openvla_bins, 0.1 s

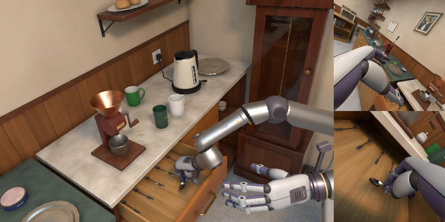R 78 299 1159, 9 73 68, -81 -35 47, 0, tips 17 43 136, 23 58 138, 5 58 137, -11 28 70. L 191 170 665, -65 -4 76, 73 -31 61, 106, tips 17 12 136, 28 -115 137, 5 -116 138, -18 -116 134. Camera 1659, -11 -82 -56

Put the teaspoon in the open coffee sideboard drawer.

128 130 129 128 128 128 0 128 128 128 128 128 128 128 128 128 128 128 128 128 128 128 128 128 128 255 128 128 128 128 128 128 128 128 128 128 128 128
